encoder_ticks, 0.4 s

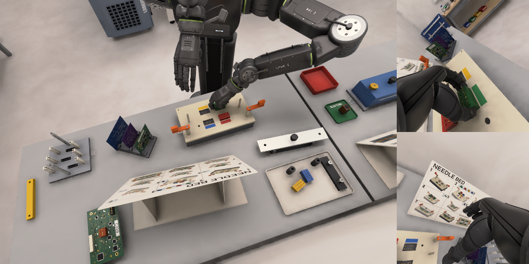R joints 141 11 -113 102 100 -67 86, 473 38 343, 0 0 -100, 100 0 0, 81, tips 13 -10 103, 18 89 104, 3 90 105, -11 90 102, -24 88 86. L joints 97 58 -119 135 56 -36 31, 374 102 74, 0 -1 -100, -50 87 -1, 39, tips 12 -13 104, 20 -64 105, 5 -64 105, -8 -36 47, -18 -35 43. Torso joints 735. Base. Camera 875 169 794, -44 -16 -89, -22 97 -7
3657,2175,758,3210,3191,1281,3027,81,13,-10,103,18,89,104,3,90,105,-11,90,102,-24,88,86,3148,2705,690,3586,2690,1636,2398,39,12,-13,104,20,-64,105,5,-64,105,-8,-36,47,-18,-35,43,735,0,0,2048

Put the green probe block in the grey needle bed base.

3656,2175,757,3209,3190,1281,3026,81,13,-10,103,18,89,104,3,90,105,-11,90,102,-24,88,86,3123,2698,690,3575,2662,1643,2407,23,15,-48,92,18,-45,100,5,-47,100,-9,-35,47,-18,-34,43,735,0,0,2048
